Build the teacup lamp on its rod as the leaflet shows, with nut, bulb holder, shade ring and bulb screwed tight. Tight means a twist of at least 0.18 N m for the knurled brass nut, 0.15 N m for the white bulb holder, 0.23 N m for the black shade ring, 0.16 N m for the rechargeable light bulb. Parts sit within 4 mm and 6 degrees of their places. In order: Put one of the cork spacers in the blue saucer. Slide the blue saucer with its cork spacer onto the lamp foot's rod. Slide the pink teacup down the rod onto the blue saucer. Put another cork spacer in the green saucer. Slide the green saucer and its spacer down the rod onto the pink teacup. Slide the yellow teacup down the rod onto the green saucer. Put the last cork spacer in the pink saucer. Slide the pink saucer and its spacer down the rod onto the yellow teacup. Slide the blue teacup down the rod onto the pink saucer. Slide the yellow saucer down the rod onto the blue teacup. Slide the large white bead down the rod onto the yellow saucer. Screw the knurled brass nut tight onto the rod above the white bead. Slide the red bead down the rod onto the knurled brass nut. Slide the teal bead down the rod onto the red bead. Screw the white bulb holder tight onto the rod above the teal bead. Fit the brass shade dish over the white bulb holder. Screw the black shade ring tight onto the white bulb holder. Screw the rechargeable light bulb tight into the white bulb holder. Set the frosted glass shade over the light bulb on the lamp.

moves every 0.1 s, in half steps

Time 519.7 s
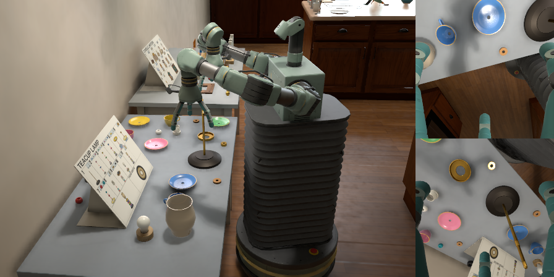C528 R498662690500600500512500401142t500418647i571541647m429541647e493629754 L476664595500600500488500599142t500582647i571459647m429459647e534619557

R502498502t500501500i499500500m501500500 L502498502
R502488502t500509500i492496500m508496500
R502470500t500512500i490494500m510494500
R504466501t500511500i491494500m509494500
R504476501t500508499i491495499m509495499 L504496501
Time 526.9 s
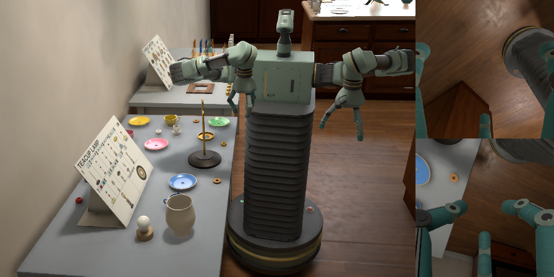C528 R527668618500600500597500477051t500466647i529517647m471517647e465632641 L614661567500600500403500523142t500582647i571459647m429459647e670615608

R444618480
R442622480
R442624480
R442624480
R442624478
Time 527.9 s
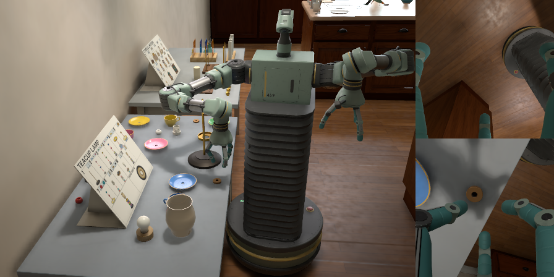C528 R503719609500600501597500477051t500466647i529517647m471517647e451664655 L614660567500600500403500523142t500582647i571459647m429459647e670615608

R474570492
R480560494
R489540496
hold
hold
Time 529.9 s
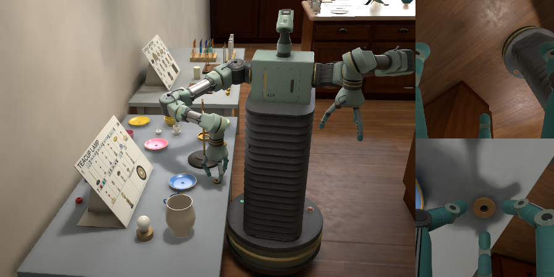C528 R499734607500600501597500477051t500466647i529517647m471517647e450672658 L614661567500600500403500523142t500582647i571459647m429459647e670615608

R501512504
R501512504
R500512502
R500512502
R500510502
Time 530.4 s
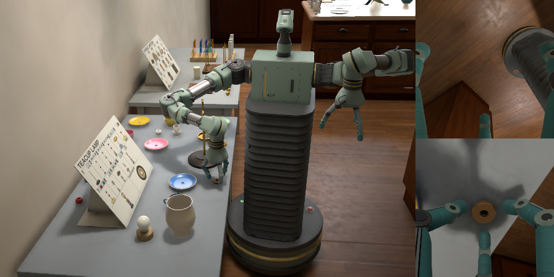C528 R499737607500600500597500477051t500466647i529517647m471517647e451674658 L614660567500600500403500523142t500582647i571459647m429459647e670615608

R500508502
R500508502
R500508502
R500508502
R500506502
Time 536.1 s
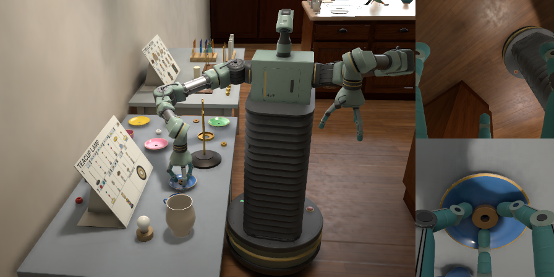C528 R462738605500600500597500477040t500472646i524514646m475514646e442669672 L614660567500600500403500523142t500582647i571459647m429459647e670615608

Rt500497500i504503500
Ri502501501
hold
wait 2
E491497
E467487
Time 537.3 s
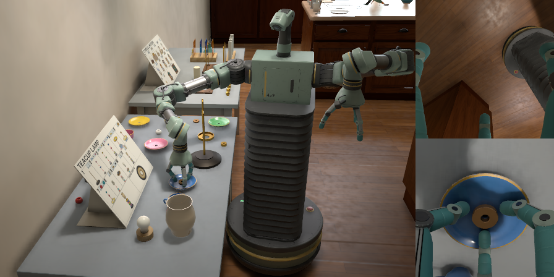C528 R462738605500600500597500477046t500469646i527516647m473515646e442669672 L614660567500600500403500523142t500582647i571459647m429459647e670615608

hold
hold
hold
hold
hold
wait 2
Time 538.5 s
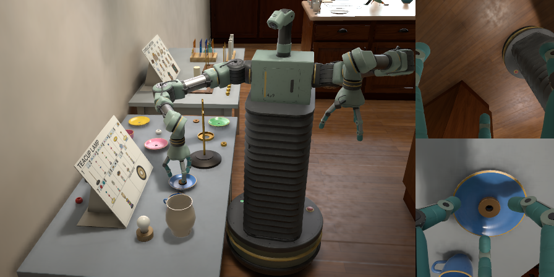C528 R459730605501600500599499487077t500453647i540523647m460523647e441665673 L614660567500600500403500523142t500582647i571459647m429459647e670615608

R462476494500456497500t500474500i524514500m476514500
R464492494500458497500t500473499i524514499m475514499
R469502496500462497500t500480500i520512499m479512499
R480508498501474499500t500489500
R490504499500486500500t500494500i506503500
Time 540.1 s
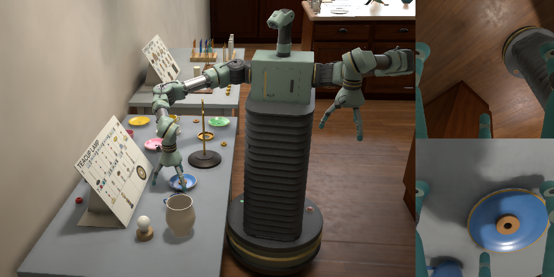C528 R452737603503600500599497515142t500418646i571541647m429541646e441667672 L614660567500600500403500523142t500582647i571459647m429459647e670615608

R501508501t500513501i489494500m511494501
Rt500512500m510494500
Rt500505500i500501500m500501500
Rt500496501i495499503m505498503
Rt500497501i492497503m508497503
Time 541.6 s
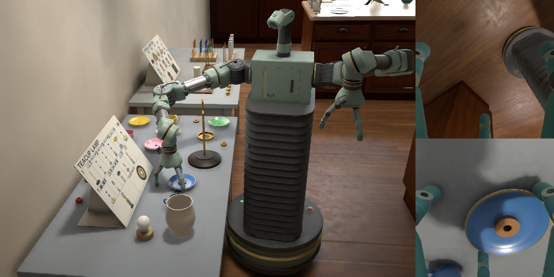C528 R452739603503600500599497515129t500430648i566535647m435535647e442667672 L614660567500600500403500523142t500582647i571459647m429459647e670615608

R501474501
R503458503
R505446507500498500500
R508428512500494500500
R512410519500490500500
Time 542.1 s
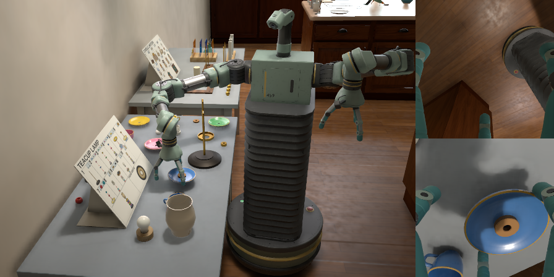C528 R453729604502600500598498517129t500430648i566535647m434534647e441663673 L614660567500600500403500523142t500582647i571459647m429459647e670615608

R518392528500486500500
R523380534501484499500
R524374539501482499500
R526372540501480499500
R526370540501480499500
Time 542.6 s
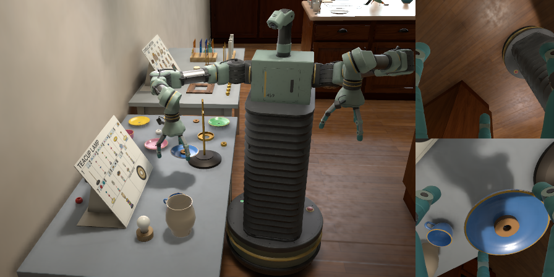C528 R457704611503600501595497530129t500430648i566535647m434534647e438652679 L614660567500600500403500523142t500582647i571459647m429459647e670615608

R527370539501480499500
R527370539503480500500
R527370541503480500500
R527370541503480500500
R527372541501480499500
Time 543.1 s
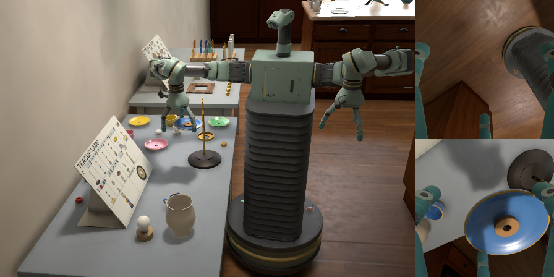C528 R462679619503600502591497542129t500430648i566535647m434534647e438639682 L614660567500600500403500523142t500582647i571459647m429459647e670615608

R527372541501478499500
R532378545503476497500
R539394558503470497500
R547420570503464497500
R550454579501460499500
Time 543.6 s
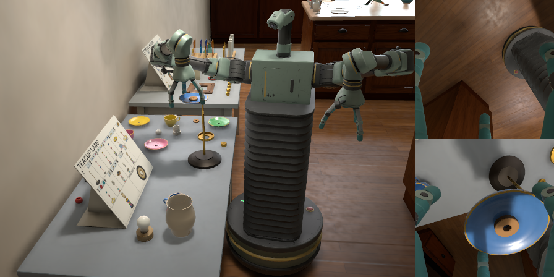C528 R470654631504600503579495562129t500430648i566535647m434534647e440625686 L614661567500600500403500523142t500582647i571459647m429459647e670615608

R550484579503460497500
R544504570503464497500
R536512558503470497500
R529518543501476499500
R521520533501484499500
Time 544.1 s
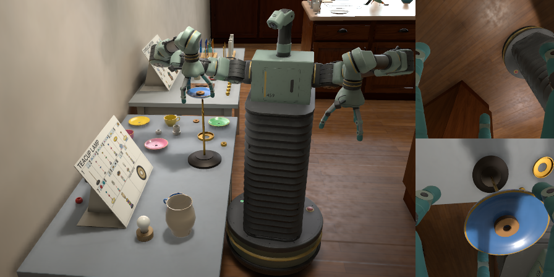C528 R478656644504600505562494579129t500430648i566535647m434534647e439626692 L614660567500600500403500523142t500582647i571459647m429459647e670615608

R514516521501490499500
hold
hold
hold
hold
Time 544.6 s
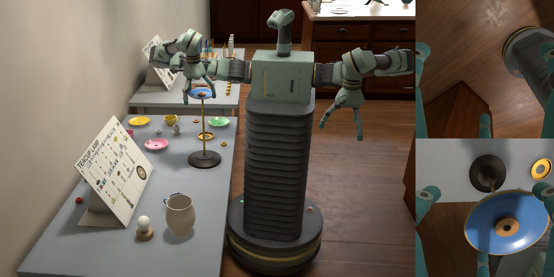C528 R479658646504600506559493580129t500430648i566535647m434534647e438628693 L614660567500600500403500523142t500582647i571459647m429459647e670615608

hold
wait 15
R504502501
R506508503
R506512503
R506514503
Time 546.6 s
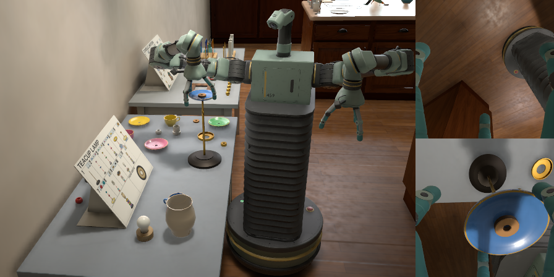C528 R480660646504600506559493580129t500430648i566535647m434534647e438629693 L614660567500600500403500523142t500582647i571459647m429459647e670615608

R503516503
R503518503
R503524503
R503530503
R503540503
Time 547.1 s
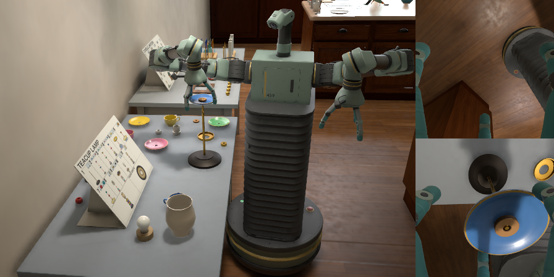C528 R480665646504600506559493580129t500430648i566535647m434534647e437632693 L614660567500600500403500523142t500582647i571459647m429459647e670615608

R503550503
R502562504504500496500
R500572503510500493500
R500584500518500487500
R500592500522500482500e496536496
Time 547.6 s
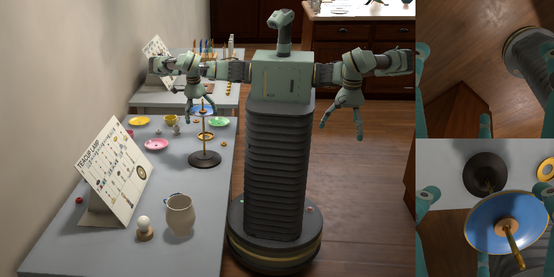C528 R480681646509599512558485580129t500430648i566535647m434534647e435640694 L614660567500600500403500523142t500582647i571459647m429459647e670615608

R500600500518500487500
R501606501510502493500i491498502
R503608503
R503608503
R503608503
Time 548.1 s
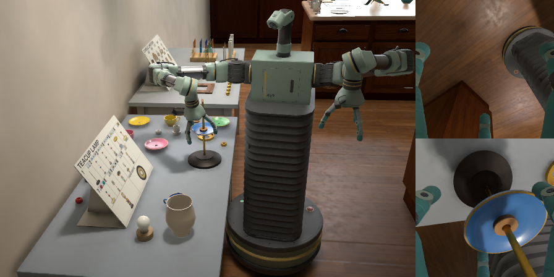C528 R480704646514597519558477578129t500430648i566534647m435534647e434648694 L614660567500600500403500523142t500582647i571459647m429459647e670615608

R501608501
R501604501
R501598501
R503584503
R503570503
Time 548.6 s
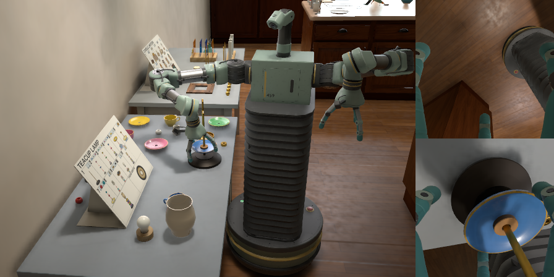C528 R480726646514597519558477578129t500430648i566534647m435534647e435656694 L614660567500600500403500523142t500582647i571459647m429459647e670615608

R502550504
R501534501
R501518501
R501510501
hold
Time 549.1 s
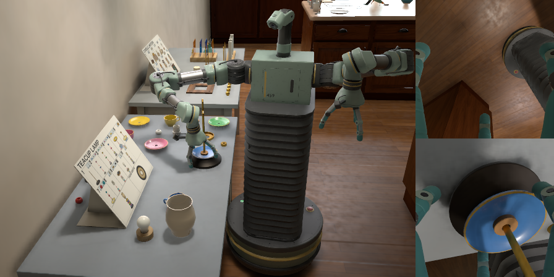C528 R480733646514597519558477578129t500430648i566534647m435534647e435659693 L614660567500600500403500523142t500582647i571459647m429459647e670615608

R501500501
Rt500497500i494500502m506501502
R501500501t500492500i500504501m500504501
Rt500490499i504506500m496506500
Rt500492498i504506499m495506499
Rt500496499i503504499m496504499
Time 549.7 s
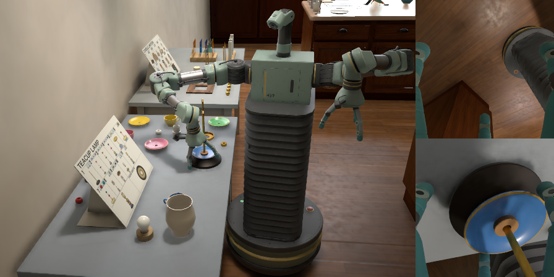C528 R480733646514597519558477578142t500421647i570540647m431539647e435660693 L614660567500600500403500523142t500582647i571459647m429459647e670615608

Ri501501500m499501500
hold
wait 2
R499474499
R495452493t500504500i497498500m503498500
R484438477t500512500i490494500m510494500
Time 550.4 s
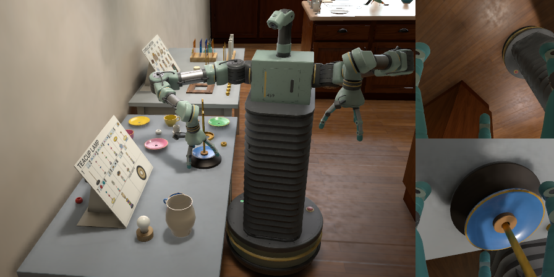C528 R479730646514597518558477578142t500420647i570540647m431540647e435659693 L614660567500600500403500523142t500582647i571459647m429459647e670615608

R470442459499498501500t500512500
R451450433496498502500t500510499i491495499m509495499e504472466
R436456419494494503500t500506499i491495499m509495499
R432464432492484503500t500505500i491495500m509495500
R435470459489470503500t500505500i491495500m504498500
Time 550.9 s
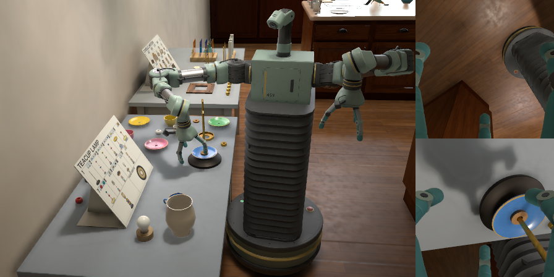C528 R469720632512598516555480581111t500435646i554531646m446531647e435653688 L614661567500600500403500523142t500582647i571459647m429459647e670615608

R446476488487460502500t500506500i495497500m505497500
R455480510486456501500t500507500i497498500
R466484523489454500500t500503501i491495500m510494500
R470486529489454500500t500499500i499499500m502499500
R473488532490454502500t500502500
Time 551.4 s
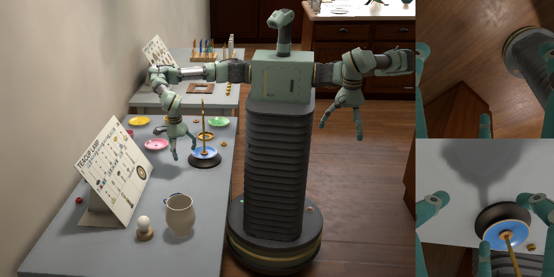C528 R459716633508599510527488595093t500441647i545526647m454526647e434651694 L614660567500600500403500523142t500582647i571459647m429459647e670615608

R474490534490454502500
R474490534492454500500
R474490534492454500500
R474488534493454502500
R474488534492454503500
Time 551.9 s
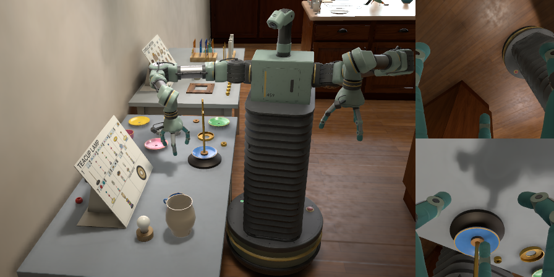C528 R453715640505600506493494600095t500444647i548528647m452528647e433651705 L614660567500600500403500523142t500582647i571459647m429459647e670615608

R474488534492454503500
R474488534492454503500
R474488534493454505500
R476490532493456505500
R484492523496470504500
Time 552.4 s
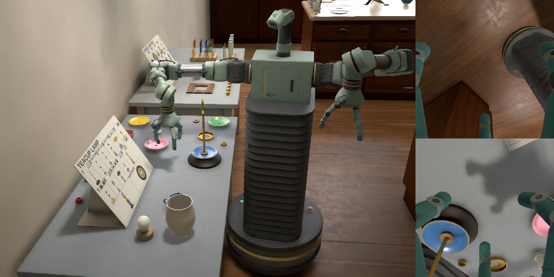C528 R447713646501600501460500592095t500444647i548528647m452528647e434652715 L614660567500600500403500523142t500582647i571459647m429459647e670615608

R493494513499484501500
hold
hold
hold
hold
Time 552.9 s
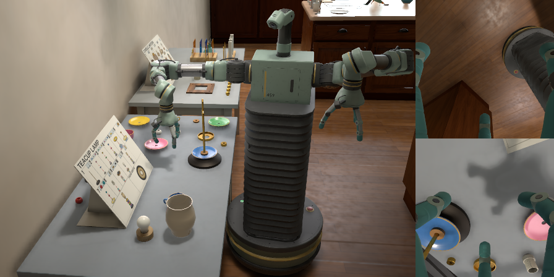C528 R446713648500600500454500589095t500444647i548528647m452528647e434652717 L614661567500600500403500523142t500582647i571459647m429459647e670615608

B500501495
B499505482
B498510464
B498514449
B498516442
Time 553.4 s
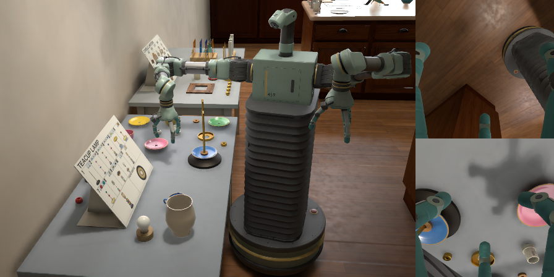C528 R445713664500600500465500594095t500444647i548528647m452528647e440652731 L602660564500600500406500534142t500582647i571459647m429459647e664615600

B498516443
B499513452
B499508468
hold
hold
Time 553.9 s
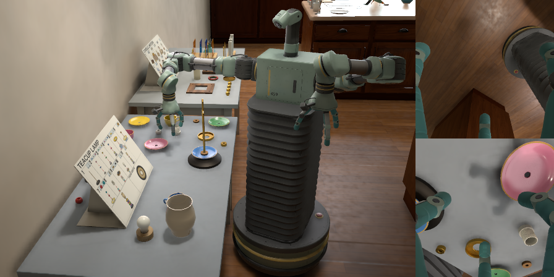C528 R445712680500600500476500597095t500444647i548528647m452528647e451652750 L590661561500600500411500545142t500582647i571459647m429459647e653615588

hold
hold
hold
R501496503
R482498508
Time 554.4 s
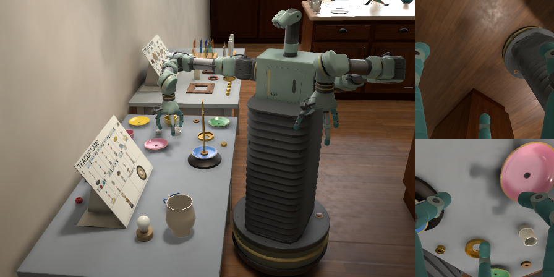C528 R445713680500600500476500597095t500444647i548528647m452528647e450652750 L589660561500600500411500545142t500582647i571459647m429459647e653615588

R461502517
R441504524
R429506529
R414506535
R401508539
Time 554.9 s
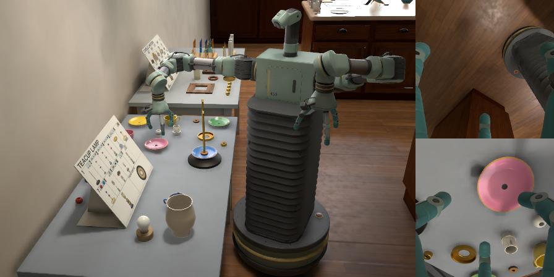C528 R431714685501600500476500597095t500444647i548528647m452528647e451652752 L589660561500600500411500545142t500582647i571459647m429459647e653615588

R392510543
R386510544
R383510545
R383508545
R392508543
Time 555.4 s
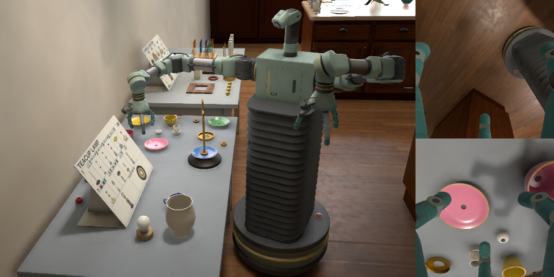C528 R405717694501600500476500597095t500444647i548528647m452528647e450653750 L589660561500600500411500545142t500582647i571459647m429459647e653615588

R401508539
R414508535
R429510529
R443516523
R458520518501502503500
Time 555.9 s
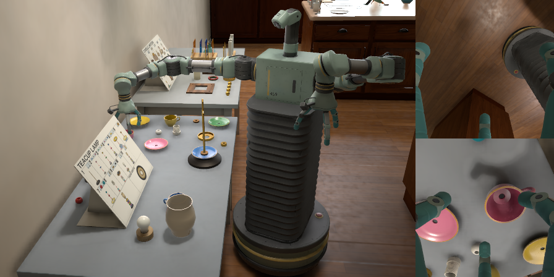C528 R388720701501600500476500597095t500444647i548528647m452528647e447653740 L589660561500600500411500545142t500582647i571459647m429459647e654615588

R473514512
hold
hold
hold
hold
hold
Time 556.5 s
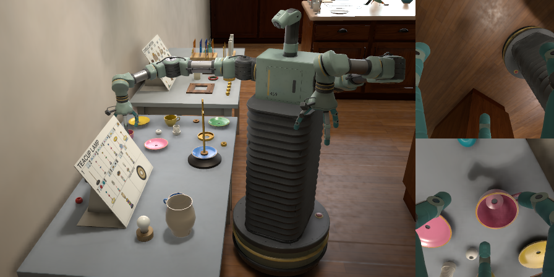C528 R386722702500600500477500597095t500444647i548528647m452528647e447654737 L589660561500600500411500545142t500582647i571459647m429459647e654615588

R503516499
R503534499e500504488
R505542498
R503536499
R504526500
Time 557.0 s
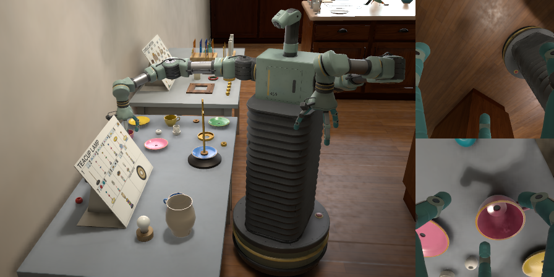C528 R386729701500600501477500597095t500444647i548528647m452528647e446655735 L589660561500600500411500545142t500582647i571459647m429459647e654615588

R503520502t500503500i496498500m504498500
R504510500t500511500i489494500m510494500
Rm510494500
R503498499t500510500i490494500m510494500
Rt500499500i498499500m502499500
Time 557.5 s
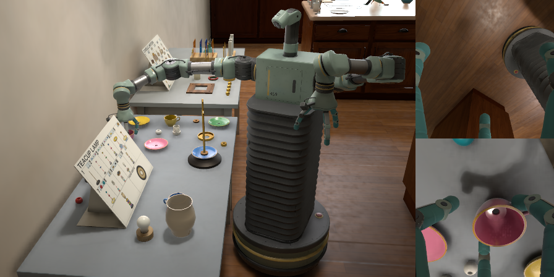C528 R386732702500600500477500597076t500456647i541522647m459522647e446656735 L589660561500600500411500545142t500582647i571459647m429459647e654615588

Rt500501499i494498499m506498499
Rt500503499i491496499m509496499
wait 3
Rm509498499
hold
hold
R503496502
hold
Ri491498499
